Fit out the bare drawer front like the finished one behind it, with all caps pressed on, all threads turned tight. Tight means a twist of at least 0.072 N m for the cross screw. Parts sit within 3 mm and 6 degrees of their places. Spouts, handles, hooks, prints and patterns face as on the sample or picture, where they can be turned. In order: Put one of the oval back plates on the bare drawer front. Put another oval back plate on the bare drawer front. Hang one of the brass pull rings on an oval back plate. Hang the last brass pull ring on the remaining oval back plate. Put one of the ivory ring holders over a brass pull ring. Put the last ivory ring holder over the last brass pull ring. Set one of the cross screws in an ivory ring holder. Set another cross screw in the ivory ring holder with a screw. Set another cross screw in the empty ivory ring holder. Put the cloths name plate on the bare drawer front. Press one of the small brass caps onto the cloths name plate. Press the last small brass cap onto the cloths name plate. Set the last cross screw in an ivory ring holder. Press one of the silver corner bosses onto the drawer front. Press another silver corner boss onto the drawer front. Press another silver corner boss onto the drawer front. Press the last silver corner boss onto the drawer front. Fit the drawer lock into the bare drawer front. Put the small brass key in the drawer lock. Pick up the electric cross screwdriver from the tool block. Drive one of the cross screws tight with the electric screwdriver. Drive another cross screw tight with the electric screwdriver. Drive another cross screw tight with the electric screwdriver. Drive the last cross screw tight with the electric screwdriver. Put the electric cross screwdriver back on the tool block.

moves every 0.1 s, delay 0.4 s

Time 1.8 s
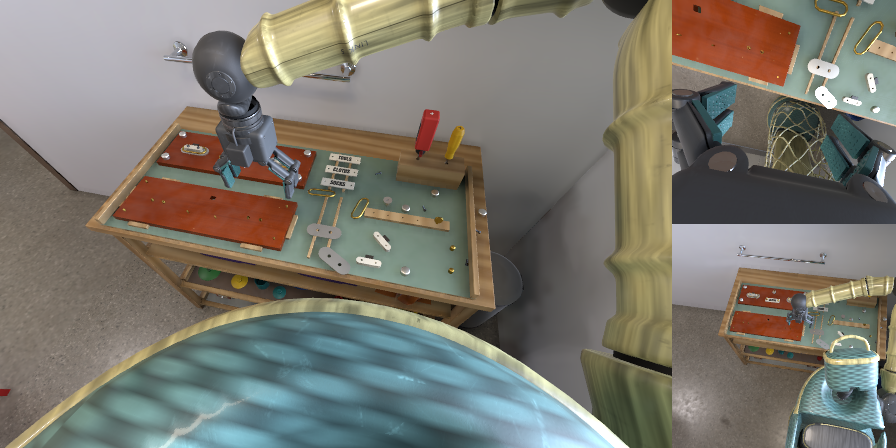C555 R462608350499600501597501477112e578517340

hold
B500500502
B500500506
B500500513
B500500520
R499500500 B500500527
B500500533
R499500500 B500500539
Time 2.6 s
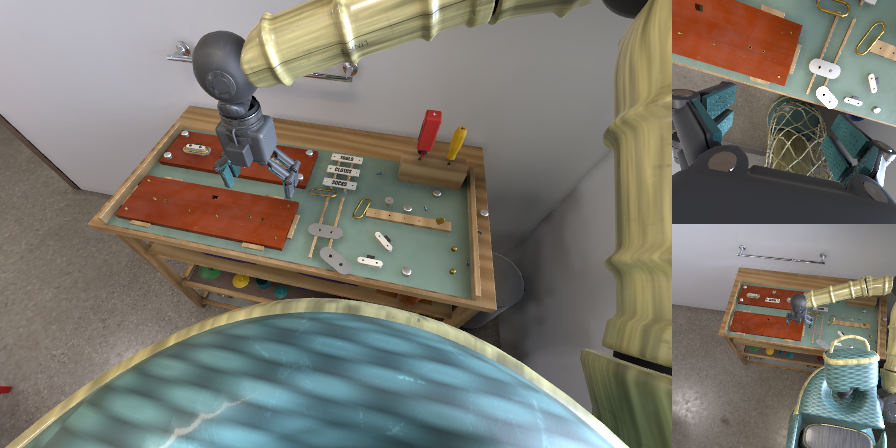C555 R462608350499600501597501477112e578517340

B500500544
B500500550
R499500499 B500500556
B500500560
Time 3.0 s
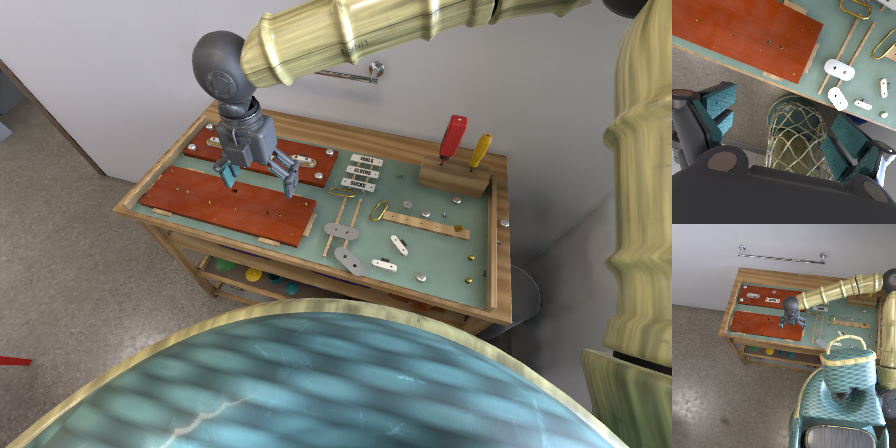C555 R462608350499600500597501477112e580517339

B500500564
B500500569
B500500573
R499500500 B500500576
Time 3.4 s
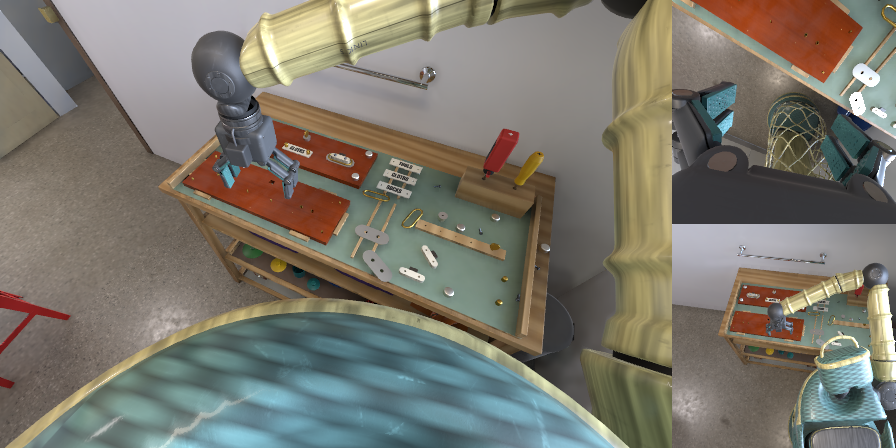C555 R462608350499600500597501477112e578517340

B500500578
B500500581
B500500582
B500500584
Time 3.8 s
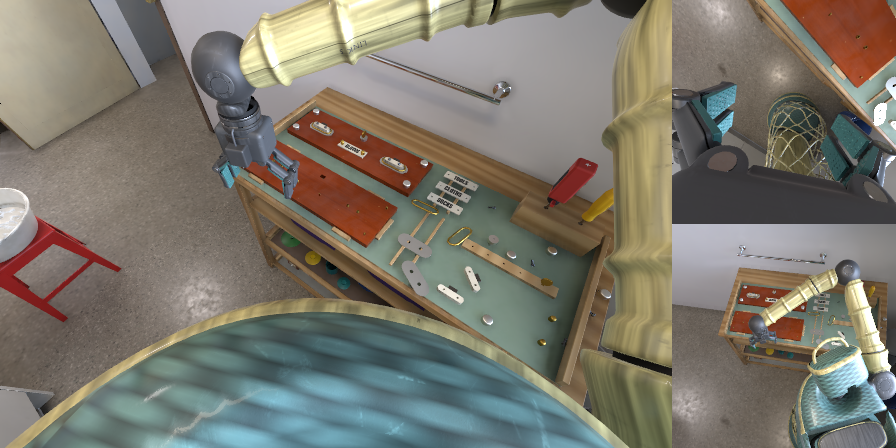C555 R462608350499600500597501477112e581517337

B500500584
B500500585
B500500584
B500500583
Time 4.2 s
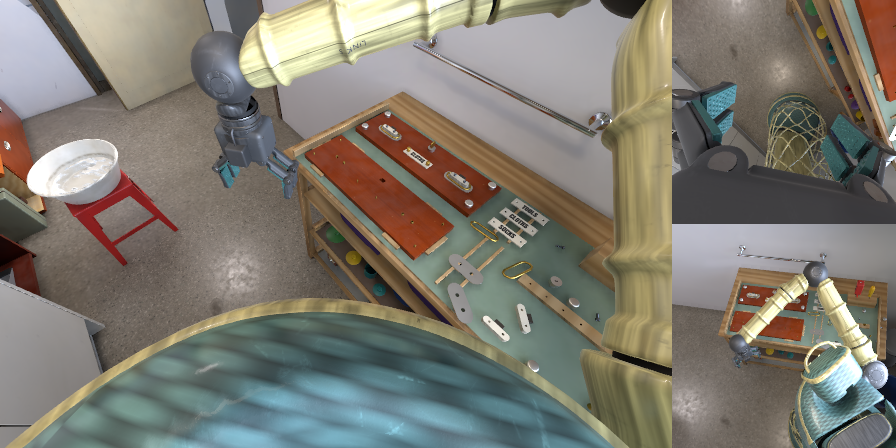C555 R462608350499600500597501477112e581517337

B500500582
B500500580
B500500577
B500500574
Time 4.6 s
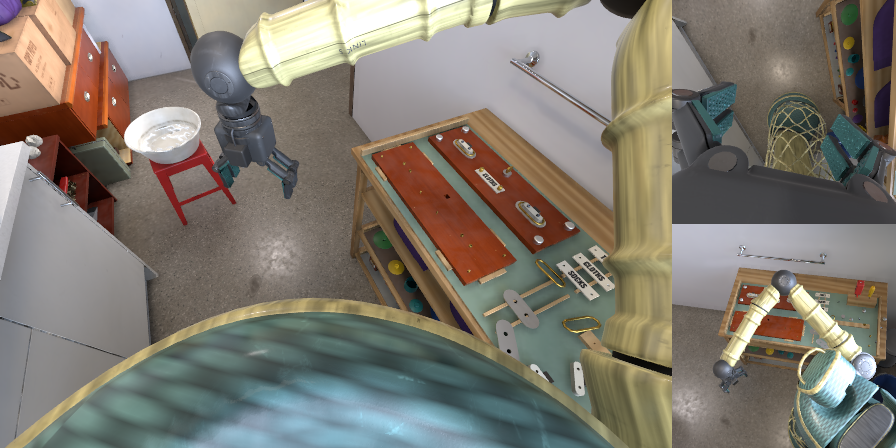C555 R462608350499600500597501477112e581517337

B500500571
B500500567
B500500563
B500500559
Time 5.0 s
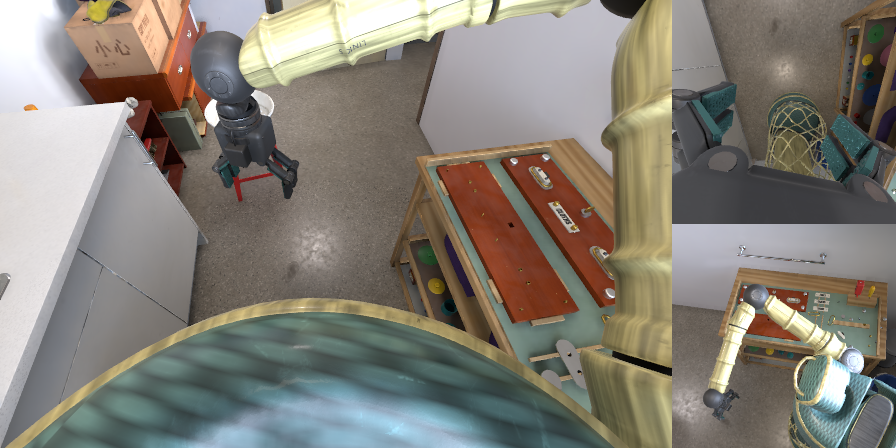C555 R462608350499600500597501477112e581517338

B500500554
B500500548
B500500542
R501500500 B500500536
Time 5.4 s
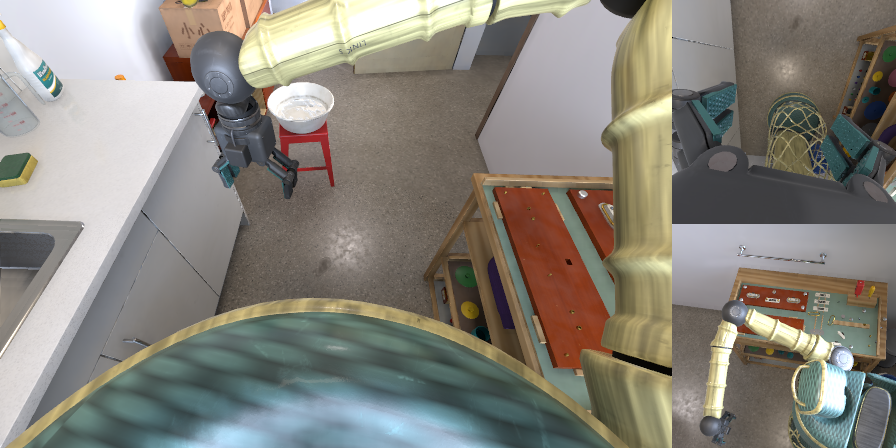C555 R462608350499600500597501477112e580517338

B500500530
B500500524
B500500517
R501499500 B500500511
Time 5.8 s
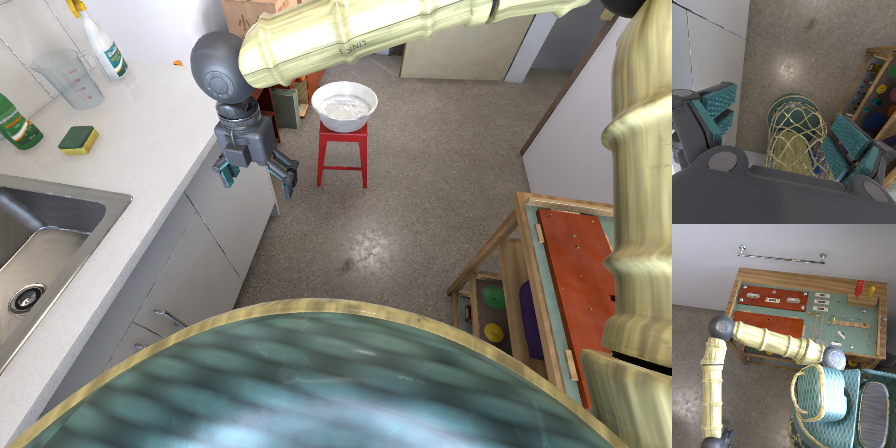C555 R462608350499600500597501477112e579517339

hold
B505500500
B513500499
B523500499
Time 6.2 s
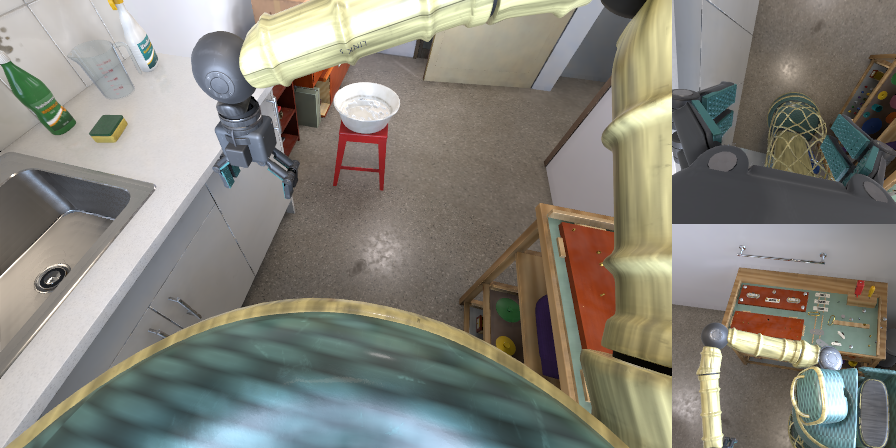C555 R462608350499600500597501477112e578517340

B532500499
B540500499
B547500499
B553500499
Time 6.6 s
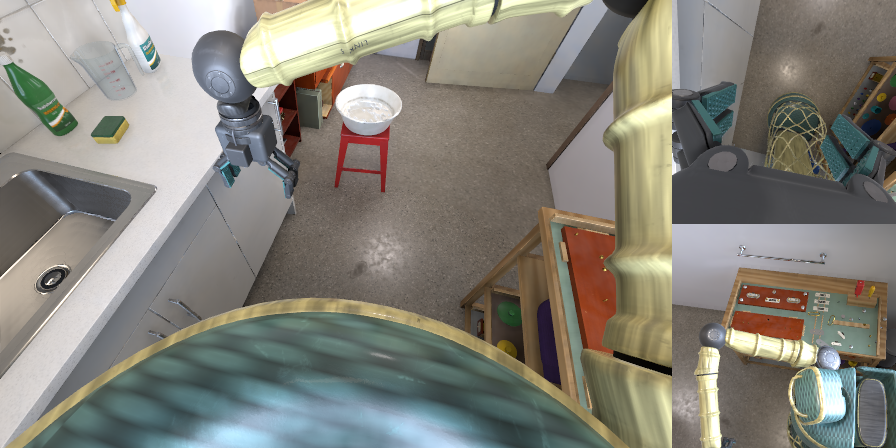C555 R462607350499600501597501477112e578517339

B559500499
B562500499
B564500499
B566500499
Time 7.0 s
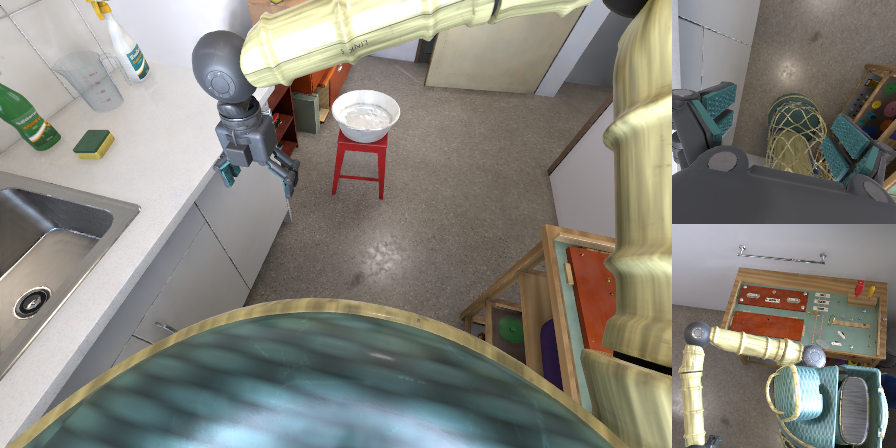C555 R462608350499600501597501477112e577517337

B566500499
B563500499
B560500499
B555500499
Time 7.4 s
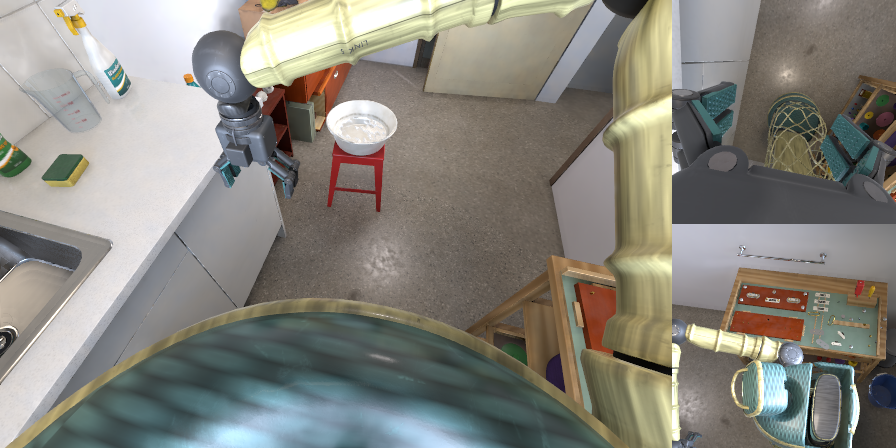C555 R462608350499600501597501477112e577517337

B549500499
R500500499 B542500499
B534500499
B525500499
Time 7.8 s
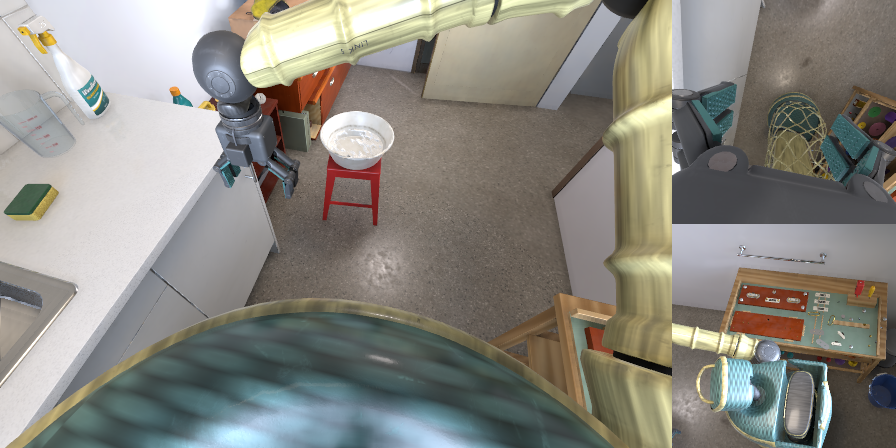C555 R462608350499600500597501477112e577517337

B516500500
B507500500
B501500497
B499500492
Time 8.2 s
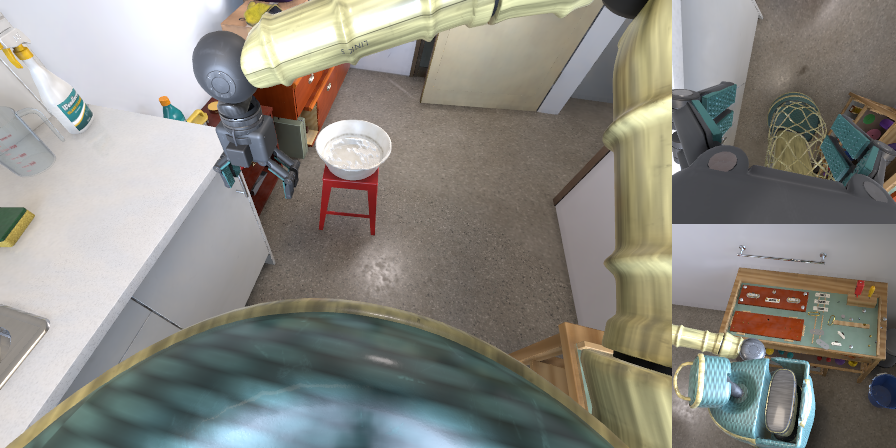C555 R462608350499600500597501477112e578517338

B499500485
B500500479
B500500473
R501500500 B499500467
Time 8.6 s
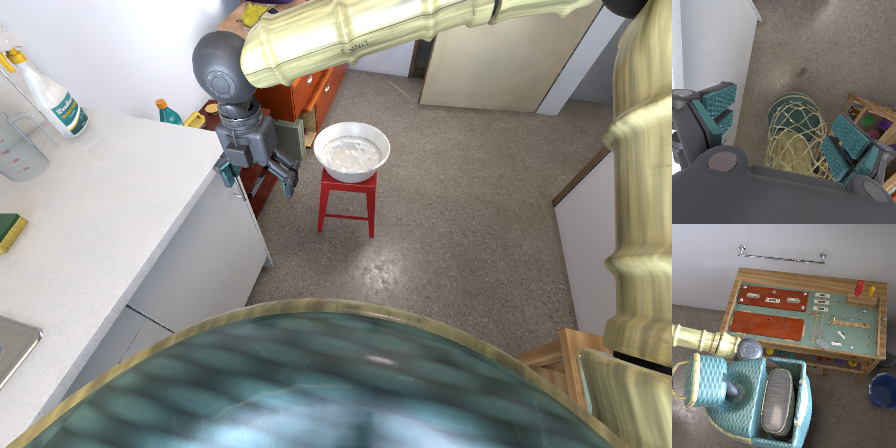C555 R462608350499600500597501477112e578517340

B499500462
B500500456
B500500451
B500500446
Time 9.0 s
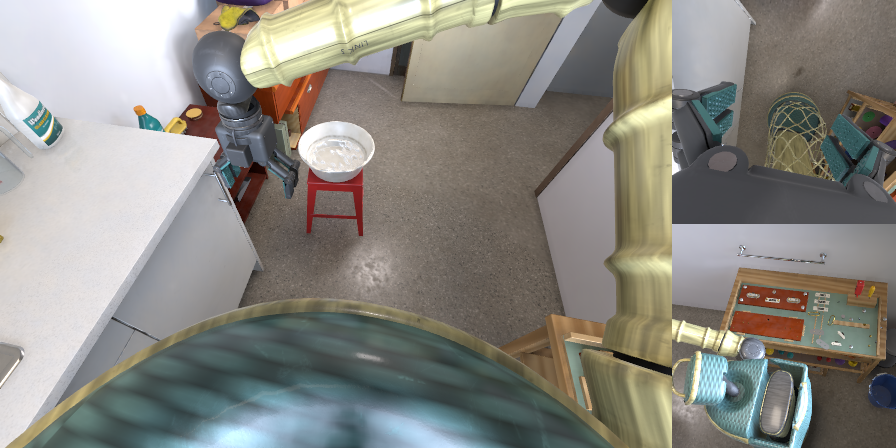C555 R462608350499600500597501477112e576517341

B500500441
B500500436
R501499500 B500500433
B500500429
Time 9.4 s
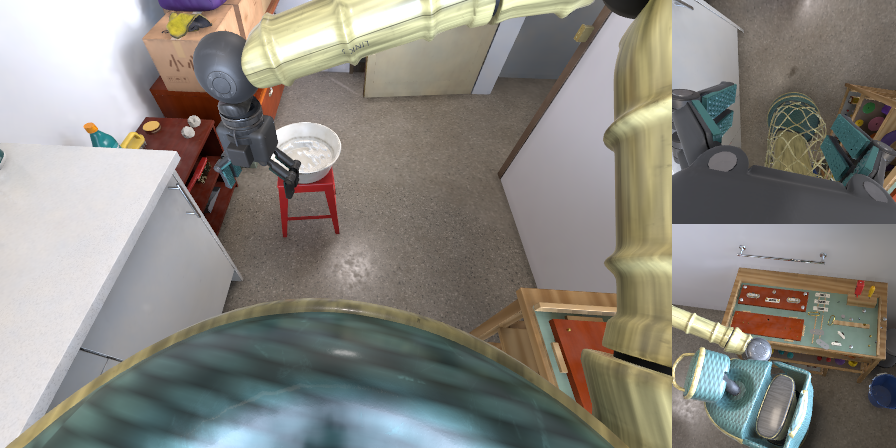C555 R463608350499600500597501477112e576517341

B500500426
B500500423
B500500421
B500500418
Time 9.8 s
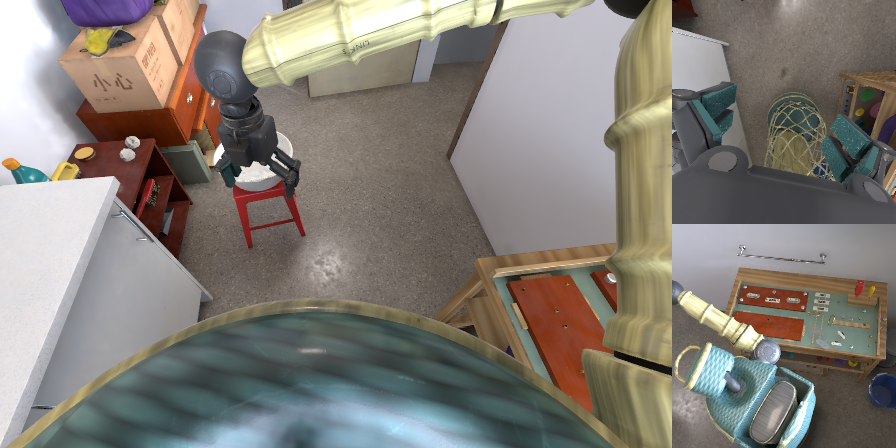C555 R463608350499600500597501477112e575517342

R500500500 B500500417
B500500416
B500500415
B500500415
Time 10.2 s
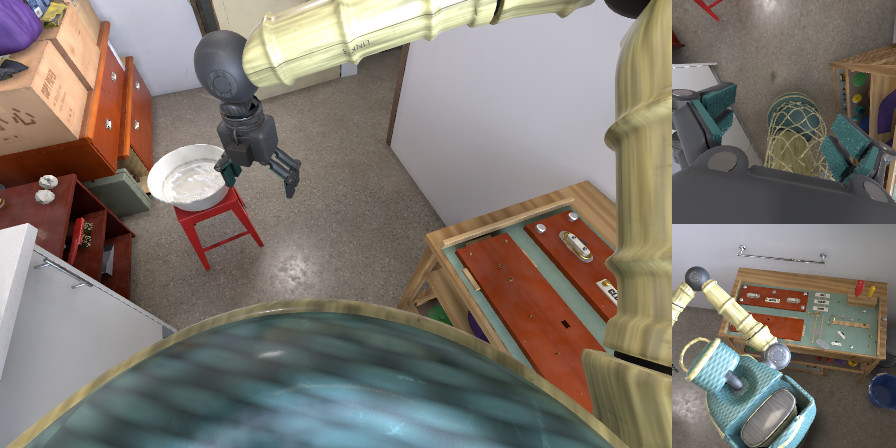C555 R463608350499600500597501477112e575517342

B500500415
B500500415
B500500417
B500500419
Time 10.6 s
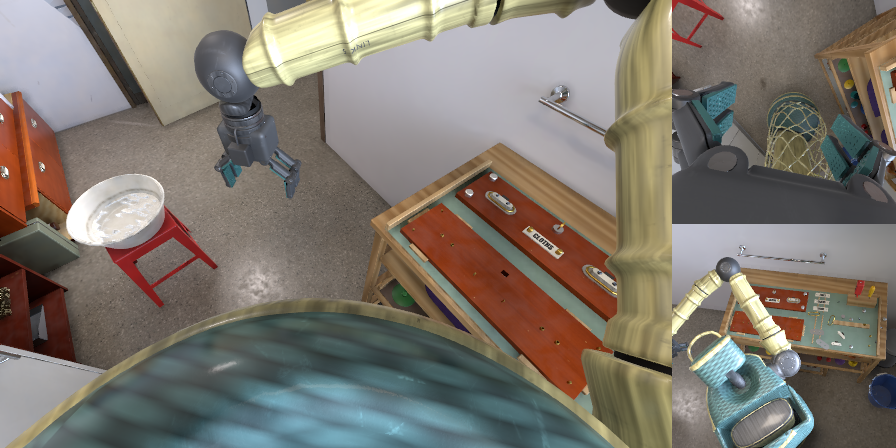C555 R463608350499600500597501477112e578517340

B500500421
B500500423
B500500426
B500500429
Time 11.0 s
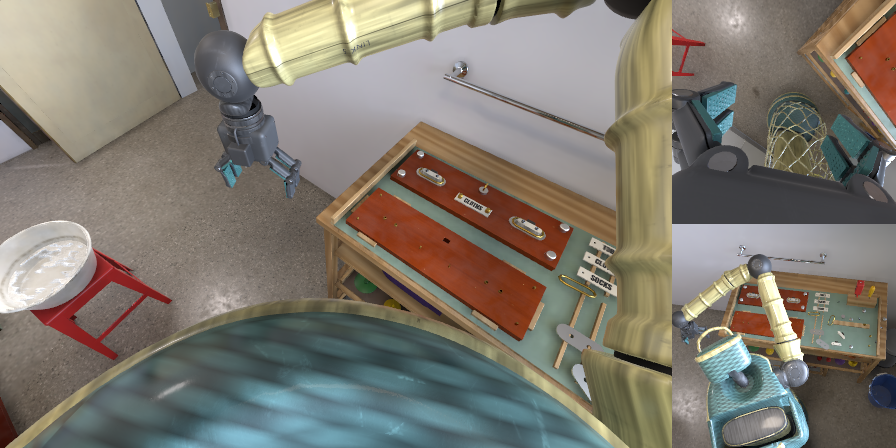C555 R463608350499600500597501477112e575517342

B500500432
B500500436
B500500441
B500500446
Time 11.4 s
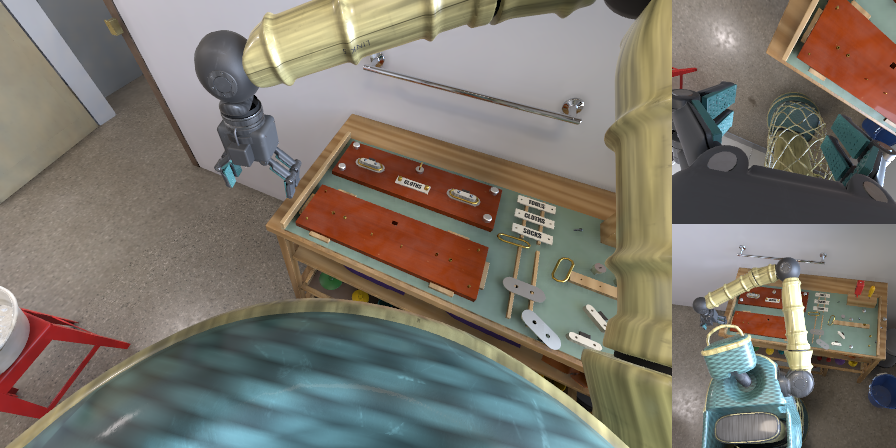C555 R463608350499600500597501477112e575517342

R499500499 B500500450
B500500455
R499500500 B500500461
B500500467
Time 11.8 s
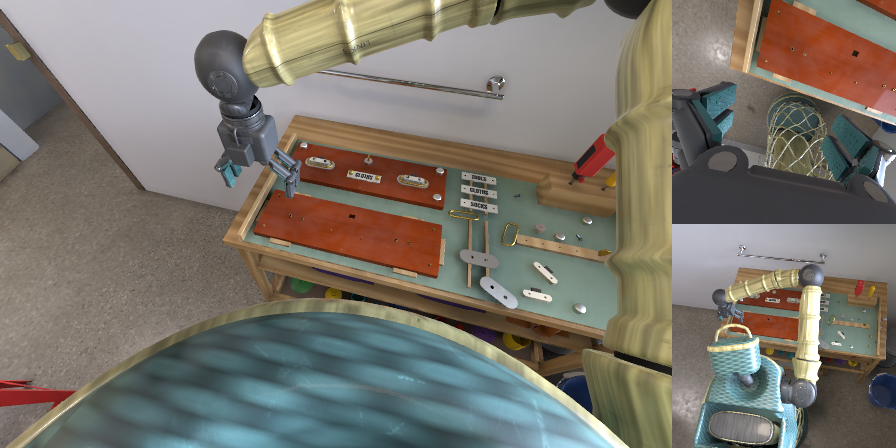C555 R463608350499600500597501477112e576517341

R499500500 B500500473
B500500478
B500500484
R499500500 B500500491
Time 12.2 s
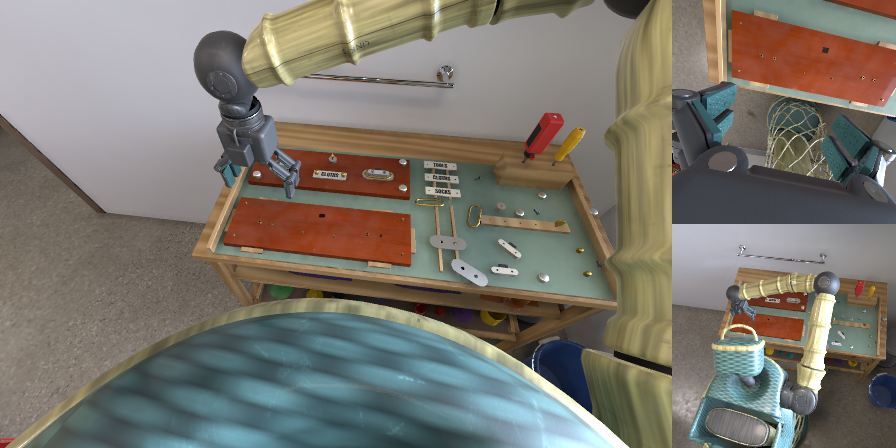C555 R462608350499600500597501477112e577517341

hold
hold
hold
hold
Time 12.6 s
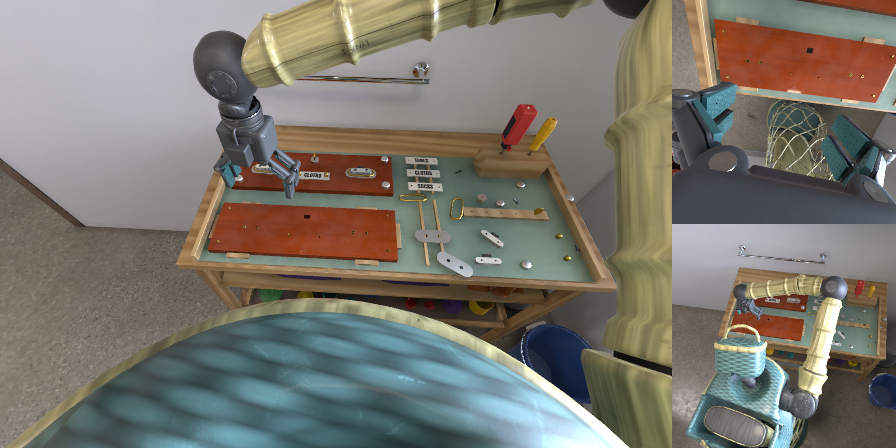C555 R462608350499600500597501477112e578517340

R502495500500501500460
R505491500500502500460
R516493501500506500460
R529498503500511500460
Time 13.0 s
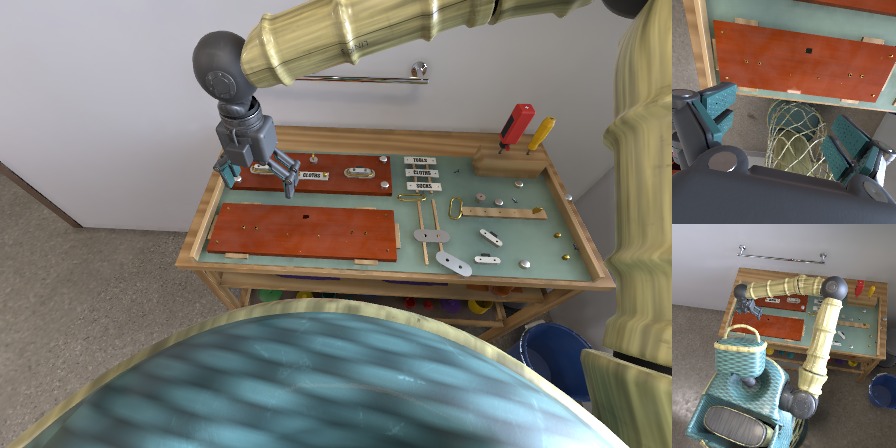C555 R462608350499600500597501477112e578517340

R544500504500517500476
R554499505500521500500
R559499505499523500500
R559500505499524500500
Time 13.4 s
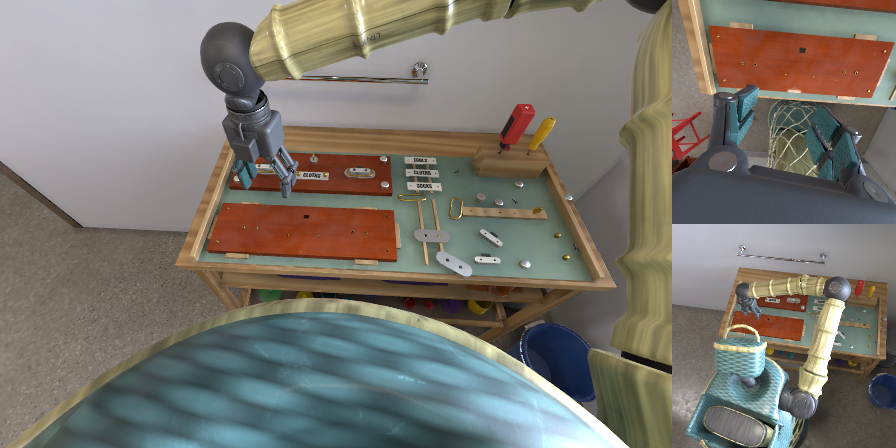C555 R467605350499600501596501471071e582516338

R560500506500524499500
R560500506500524499500
R559500505499523499500
R560499505499523499500
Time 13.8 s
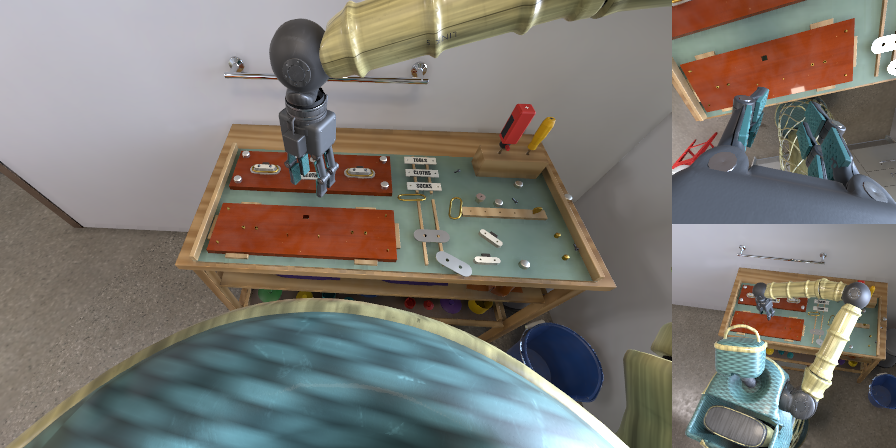C555 R491605353499600500582501442050e601513330

R560500506500524499500
R559502506500524499500
R558508505500523499500
R556516505500522499500
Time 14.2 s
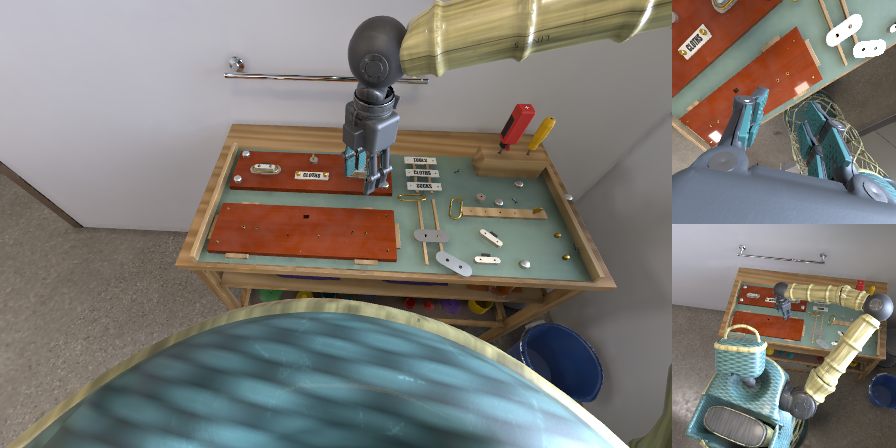C555 R517605355499600500556501417050e623512317

R551527505500520499500
R544537505499517499500
R533547504500513499500
R523554503500510499500
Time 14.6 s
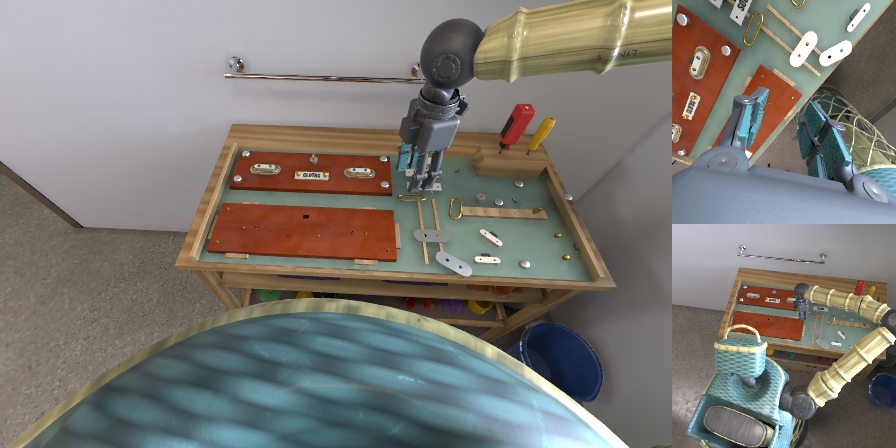C555 R546609358499600501519501402050e644514298

R514558501500506499500
R508557500500503499500e502529515
R503548500e499525515
R500538500
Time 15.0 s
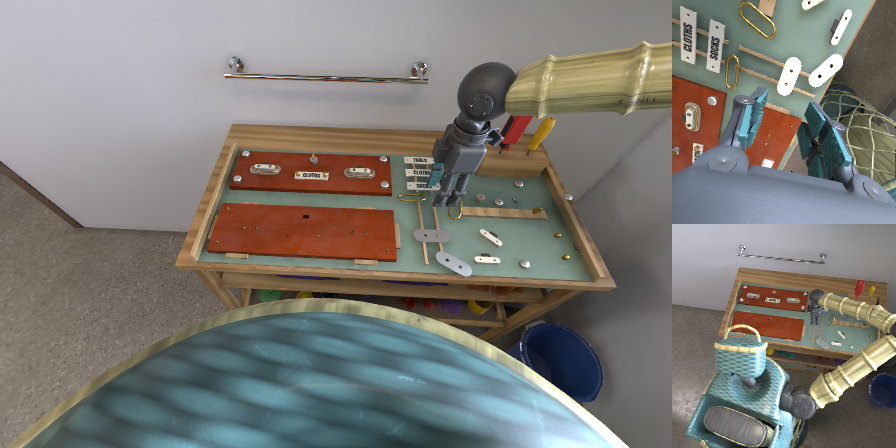C555 R560625359499600500500500400050e651521295

R498525500
R499515499
R500508500
R500504500
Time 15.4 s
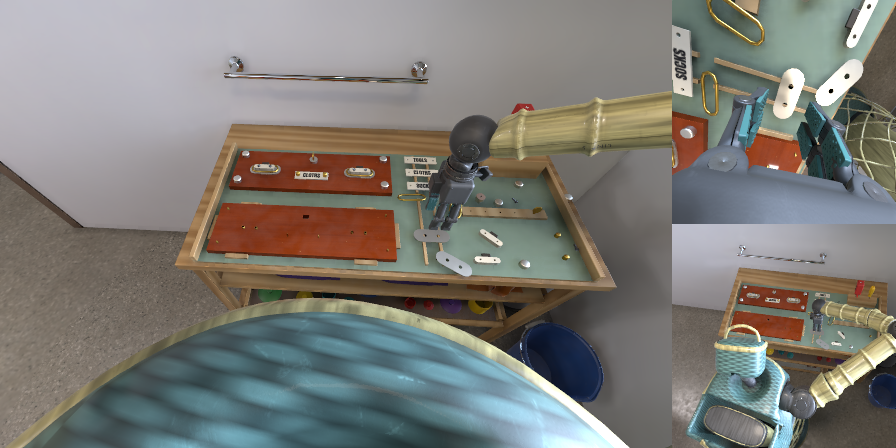C555 R564648359500600499495499400050e652532300

hold
hold
hold
hold
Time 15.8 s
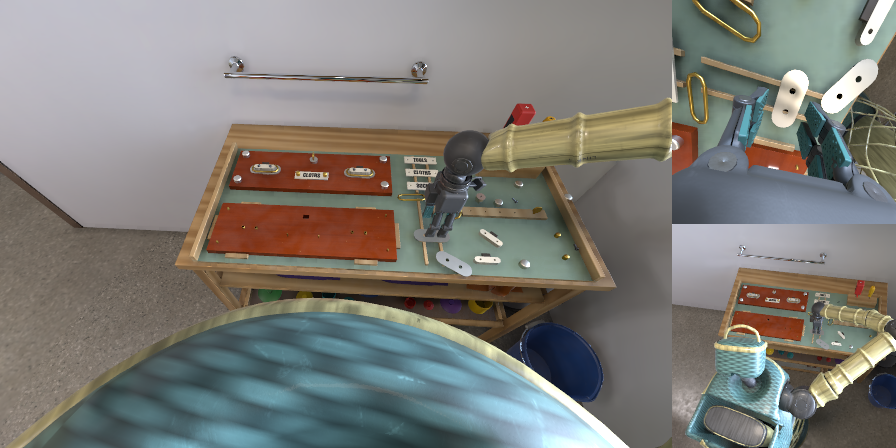C555 R564655359500600499495499400050e651536303

R500506498501500500500
R501513496
R502518495501501500500
R502520496
R501515497
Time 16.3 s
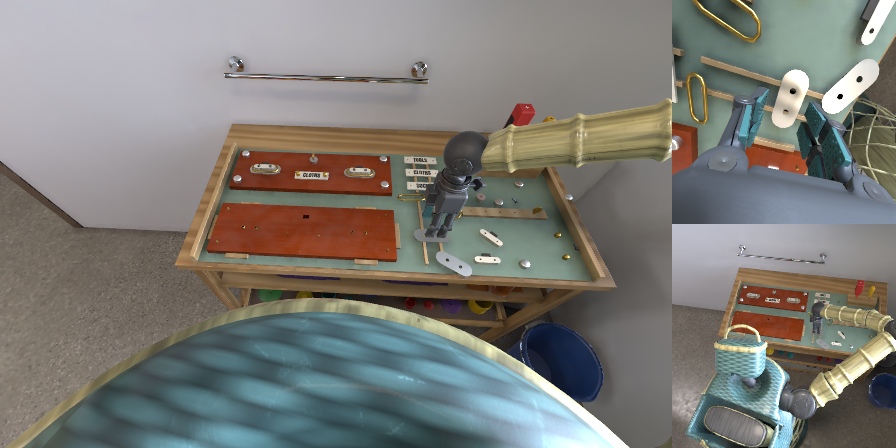C555 R564655359500600500495500400050e651536304

R500508499
hold
hold
R500500500500500500460
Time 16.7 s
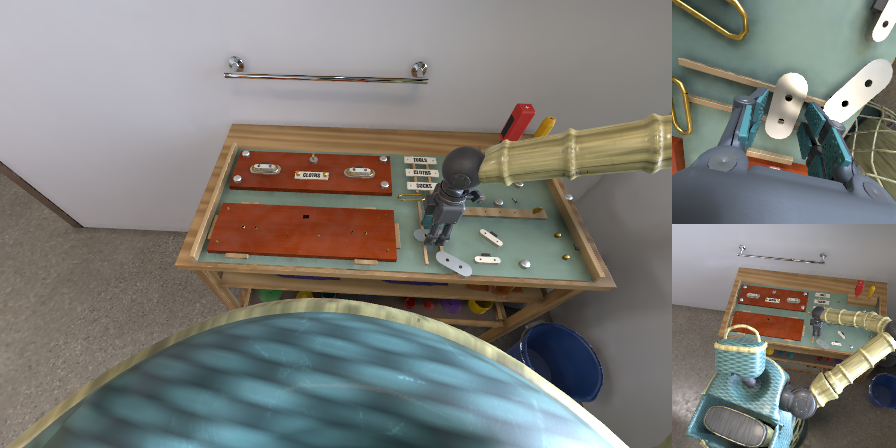C555 R564663357500600501494501400050e651540305

R500500500500500500460
R500500500501500500460
R500501500501500500490
R500501500500500500490
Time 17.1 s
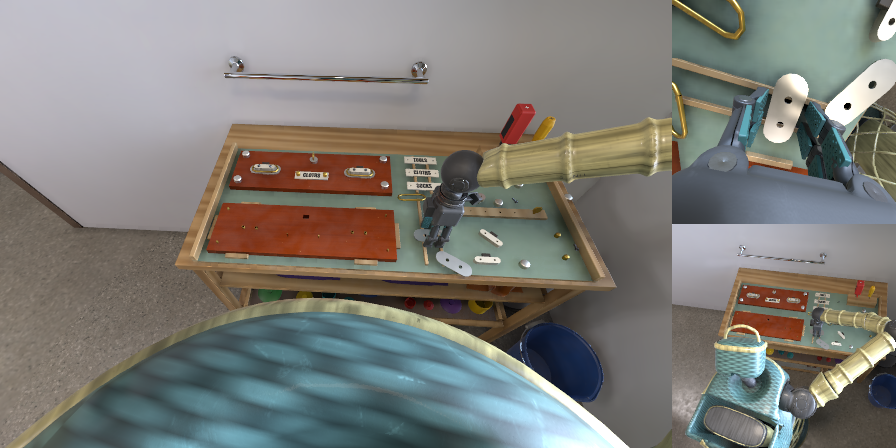C555 R564664357500600501494501400050e651541305

R500501500500500500490
hold
hold
hold
